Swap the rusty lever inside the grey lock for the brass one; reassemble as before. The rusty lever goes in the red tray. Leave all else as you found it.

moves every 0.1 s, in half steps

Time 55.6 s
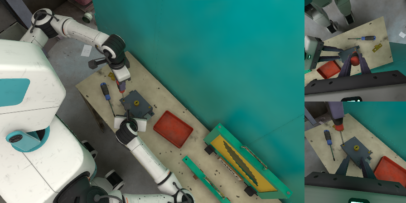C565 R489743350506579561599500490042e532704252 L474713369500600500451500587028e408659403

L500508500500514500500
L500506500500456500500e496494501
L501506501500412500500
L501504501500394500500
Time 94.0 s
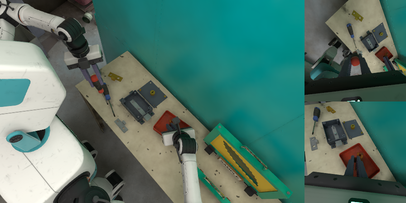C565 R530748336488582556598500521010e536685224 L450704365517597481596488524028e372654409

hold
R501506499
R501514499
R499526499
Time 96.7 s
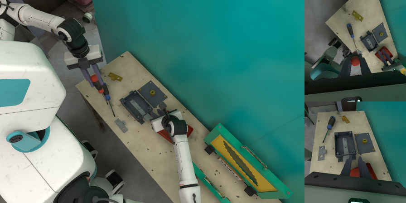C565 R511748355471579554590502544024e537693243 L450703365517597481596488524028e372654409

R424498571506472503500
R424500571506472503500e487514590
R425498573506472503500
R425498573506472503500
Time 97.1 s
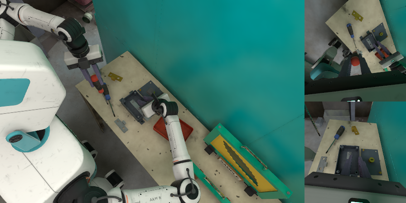C565 R497747369460577550579502561024e534697263 L450703365517597481596488524028e372653409

R426500570504472504500
R426498570506474503500
R426498570506474503500
R426498570506472503500
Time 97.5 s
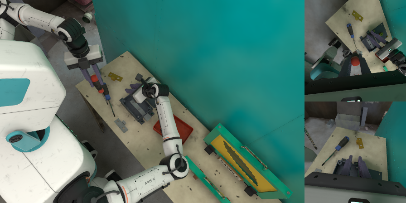C565 R478747386446573541563502578024e525699284 L450704365517597481596488524028e372654409

R428498570506474503500
R436500563504478502500
R448500552504480502500
R464498535504486502500
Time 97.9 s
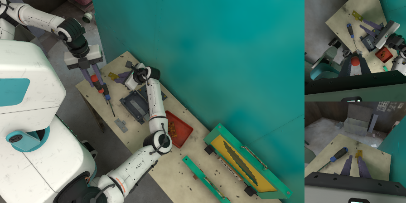C565 R464747400437571532547501588024e511696303 L450703365517597481596488524028e372654409

R479500522503492500500
R492500510
hold
hold
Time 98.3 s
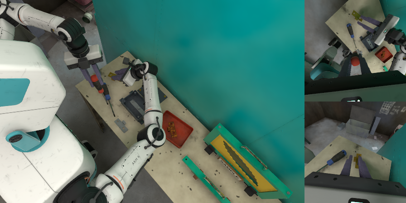C565 R461747402436571531543500590024e507695307 L450703365517597481596488524028e372654409

hold
R500502500
R501502501
hold
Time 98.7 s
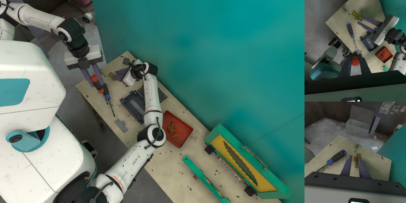C565 R461747403436571531544500590024e507695307 L450703365517597481596488524028e372654409

R500500500
hold
hold
R493508504
R485516508
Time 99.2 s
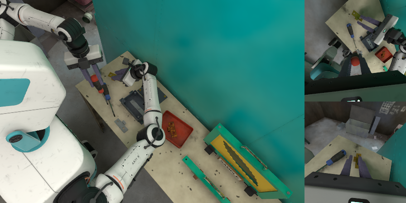C565 R460748403436571531544500590024e506696307 L450703365517597481596488524028e372654409

R475526511
R474534513
R481534509
R494528505
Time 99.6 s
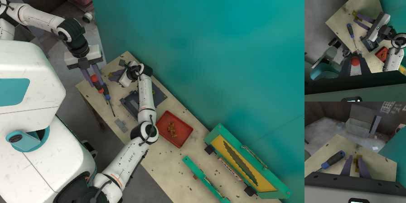C565 R456755405436571531543500590024e501697310 L450703365517597481596488524028e372654409

R500518503500500500500
R500510500
R500506500
hold
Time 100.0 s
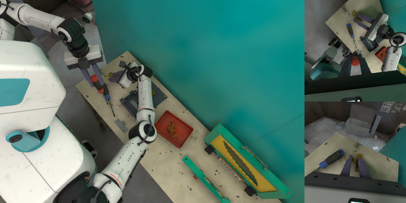C565 R456757405436571531543500590024e499698310 L450703365517597481596488524028e372654409

hold
R500500500500500500476
hold
hold
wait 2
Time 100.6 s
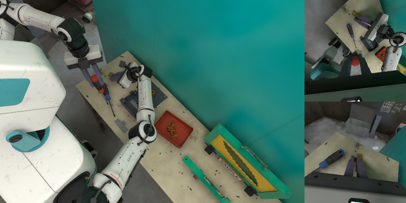C565 R456757406436570531543500590010e499698311 L450703365517597481596488524028e372654409

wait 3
R500492500
R501484499
R501470499
R503460494
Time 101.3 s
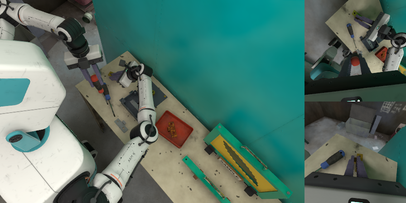C565 R456755405436571531543500590010e501697310 L450703365517597480596488524028e372654409

R514458479500506500500
R528464462500510500500
R543476440500514500500
R552486423500518503500
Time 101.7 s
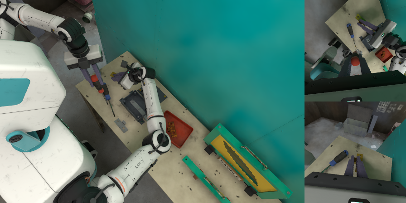C565 R462746397440571536550499587010e514698299 L450703365517597480596488524028e372654409

R557490417500522503500
R555490415499522501500
R555490415499520501500
R557492417499520501500
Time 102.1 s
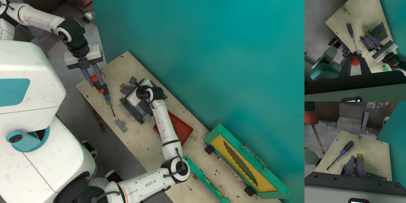C565 R474745379446571545564500577010e529699275 L450703365517597480596488524028e372654409

R552496423500518500500
R545502433500516500500
R532510455500512500500
R518518475500506500500
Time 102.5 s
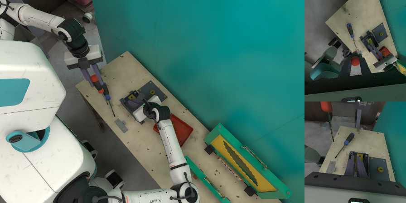C565 R484745365452571552573500568010e534698256 L450703365517597480596488524028e372654409

R508518490
R502512496
R500506500
hold
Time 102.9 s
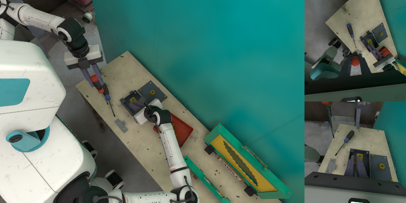C565 R485748363453571552574500567010e534699255 L450703365517597481596488524028e372654409

hold
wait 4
R499498501
hold
R499498499
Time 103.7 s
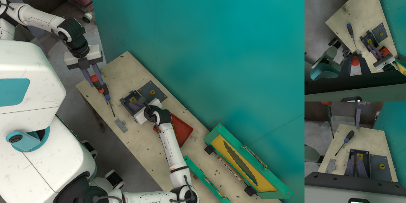C565 R485748364453571552574500567010e534699255 L450703365517597481596488524028e372654409

hold
hold
R500502500
R500506500
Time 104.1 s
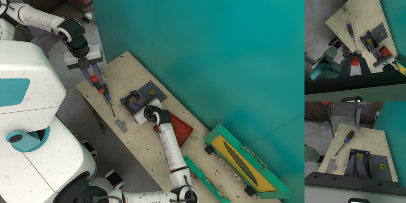C565 R485748363453571552574500567010e534699255 L450703365517597481596488524028e372654409

R500508500
R500508500
R500510500
R500510500
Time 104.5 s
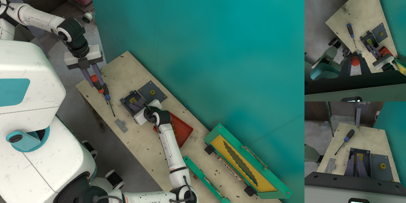C565 R485750363453571552574500567010e534700255 L450703365517597481596488524028e372654409

R500510500
R500512500
R500512500
R499512499
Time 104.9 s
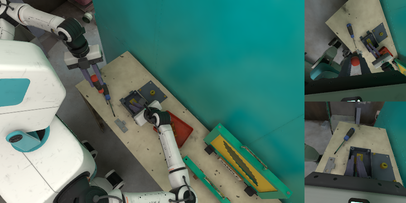C565 R485753363453571552574500567010e533701255 L450703365517597481596488524028e372654409

R500510500
R500506500
R500502500
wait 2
R500500500500500500510
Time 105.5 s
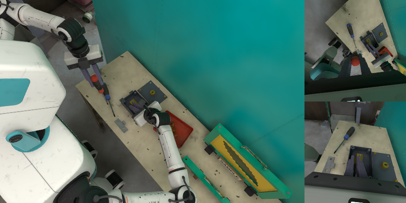C565 R485754363453571552574500567010e533702255 L450703365517597481596488524028e372654409

hold
hold
hold
R500498500
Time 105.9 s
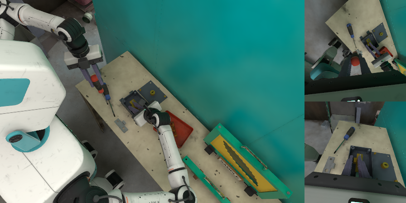C565 R485754363453571552574500567020e533702255 L450703365517597481596488524028e372654409

R500492500
R501484499
R499476496
R495472486500500500504
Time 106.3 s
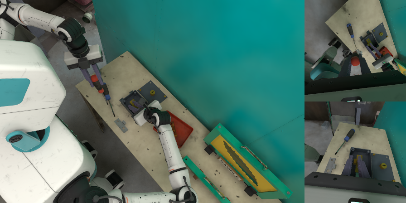C565 R485750363453571553574500567020e534701254 L450704365517597481596488524028e372654409

R492472470
R487480450
R481492431
R477500427
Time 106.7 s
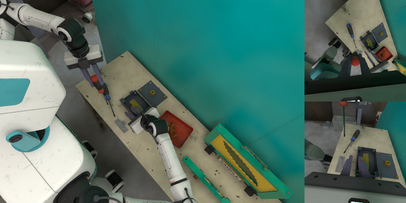C565 R482747353453571553574500567024e535698245 L450704365517597480596488524028e372654409

R479502432
R483504445
R489504464499500501500
R494502481
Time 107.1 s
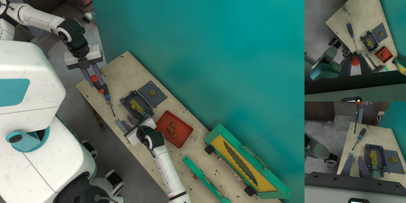C565 R478747340453571553575500567024e535696234 L450703365517597480596488524028e372654409

hold
R499500499
hold
hold
R494508505
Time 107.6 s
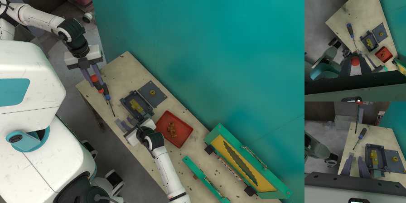C565 R478747340453571552574500567024e534696233 L450703365517597481596488524028e372654409

R488516514
R482526519
R482534522
R489534515
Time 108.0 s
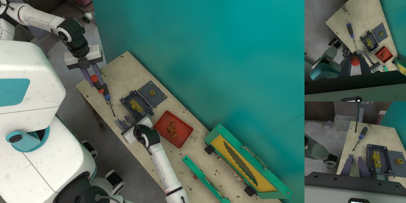C565 R474754344452571552574500567024e533700238 L450703365517597481596488524028e372654409

R496528504
R497518500
R500512500
hold
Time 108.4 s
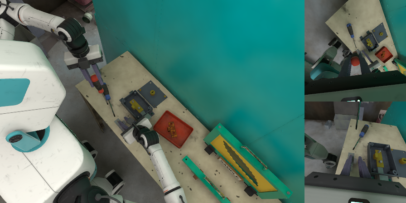C565 R474757344453571552574500567024e532702239 L450703365517597481596488524028e372654409

hold
R500500500500500500476
hold
hold
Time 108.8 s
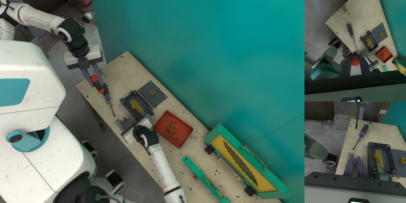C565 R474757344453571552574500567010e532702239 L450703365517597481596488524028e372654409

hold
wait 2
R500492500
R501482501
R503468503
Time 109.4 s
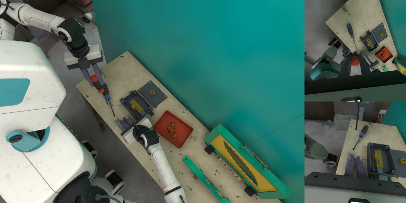C565 R474756344453571552574500567010e533702239 L450704365517597481596488524028e372654409

R507458507
R516458523
R529464544
R545474565
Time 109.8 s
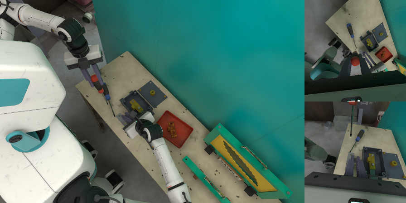C565 R477748348453571552574500567010e534699243 L450703365517597481596488524028e372654409

R555482579
R555488579e501494564
R550496571e498494558
R537506550
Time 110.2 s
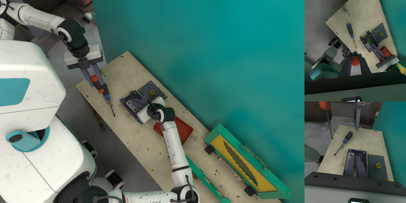C565 R489745366452571552574501567010e535698257 L450703365517597481596488524028e372653409

R521516529
R509516513
R503512503
R500506500
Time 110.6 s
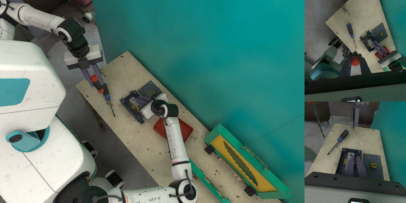C565 R492747370452571552574500567010e533699260 L450703365517597481596488524028e372654409

hold
hold
hold
R500502500
R500504500
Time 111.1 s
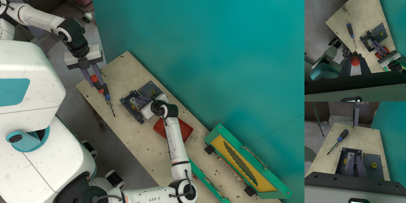C565 R492748370453571552574500567010e533700260 L450703365517597481596488524028e372654409

R500508500
R500510500
R500512500
R500512500
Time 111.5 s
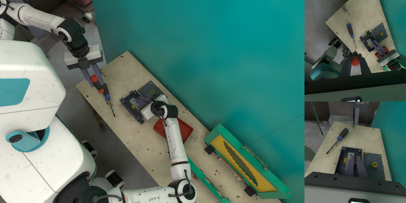C565 R492751370453571552574500567010e533701260 L450703365517597481596488524028e372654409

R500512500
R500510500
R500508500
R500506500
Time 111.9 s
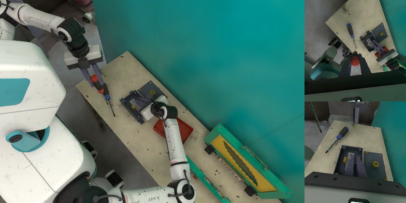C565 R492753370453571552574500567010e532702260 L450703365517597481596488524028e372654409

hold
hold
R500500500
hold
R500500500500500500511
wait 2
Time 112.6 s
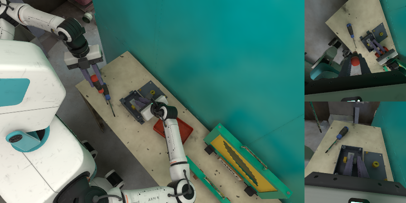C565 R492753370453571552574500567021e532702260 L450703365517597481596488524028e372654409

hold
hold
R500496500
R500488500
R500478500
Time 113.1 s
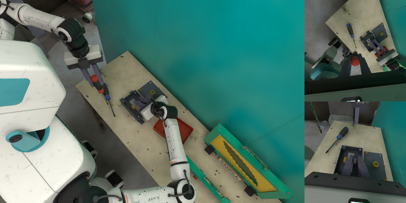C565 R492752370453571552574500567021e532701260 L450703365517597481596488524028e372654409

R501470501500504500521
R507470505500510500500
R512476508497514500500
R516484512496522498500
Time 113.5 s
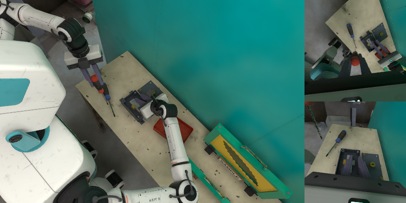C565 R493747371455571554578500563023e534699260 L450703365517597481596488524028e372654409

R521494514496530498500
R523502514496532498500
R525504515496532498500
R525504515496534498500
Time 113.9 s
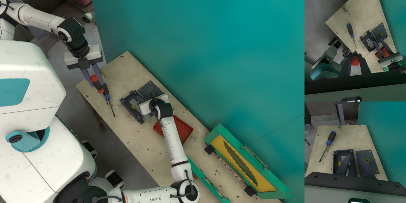C565 R498746374469573560589501545042e534698260 L450703365517597481596488524028e372654409

R525504515496534498500
R525504515494534500500
R525504515493536498500
R525504513494536497500
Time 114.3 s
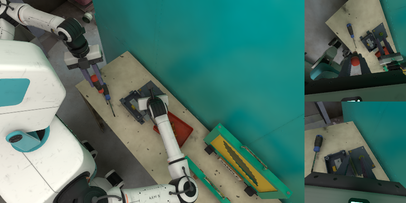C565 R504747378488577563599501517042e533699263 L450703365517597481596488524028e372654409

R525504513496534498500
R522502512497530500500
R519502510496524498500
R512502505499516499500e498498515
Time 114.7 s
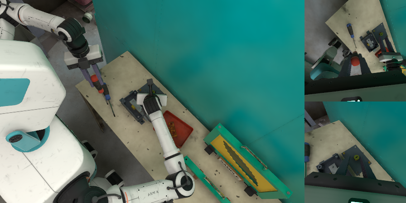C565 R509747380503579562600501495042e531701267 L450703365517597481596488524028e372654409

R508502503499510499500
hold
R500500500500502500500
hold
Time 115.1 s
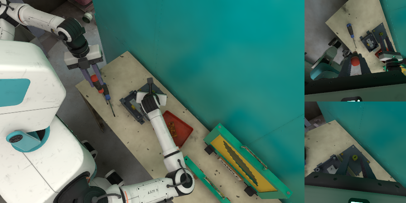C565 R510747380506579561599500490042e531700269 L450703365517597481596488524028e372654409

hold
R501506507
R502516517
R502530523
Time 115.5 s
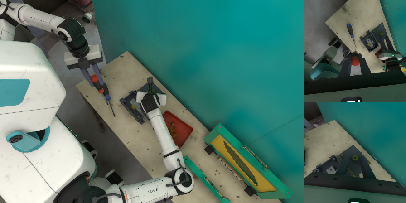C565 R510749382506579561599500489042e531701270 L450703365517597481596488524028e372654409

R500538524
R501536516
R500530506
R501520501
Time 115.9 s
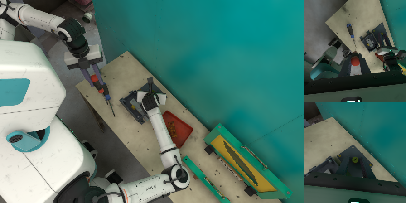C565 R510756386506579561599500490042e528704272 L450704365517597481596488524028e372654409

R501510501
R500504500
hold
R499500499500500500460
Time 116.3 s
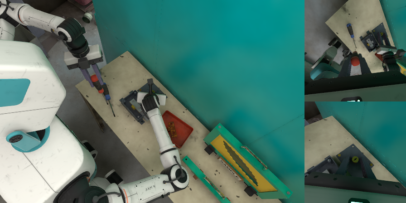C565 R511758386506579561599500490042e528704272 L450703365517597481596488524028e372654409

R500500500500500500460
R500500500500500500460
R500500500500500500469
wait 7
R500498500
R500494500
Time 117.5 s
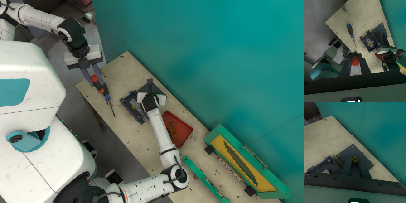C565 R511758386507579561599500490024e528704272 L450703365517597481596488524028e372654409

R500488500
R500478500
R500472500
R501464501
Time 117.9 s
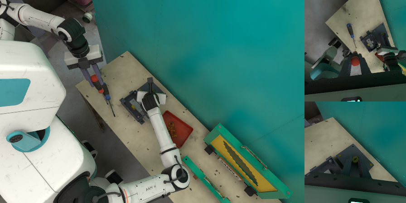C565 R510755385506579561599500490024e528703272 L450703365517597480596488524028e372654409

R500458500
R495458494
R488464487
R477470478
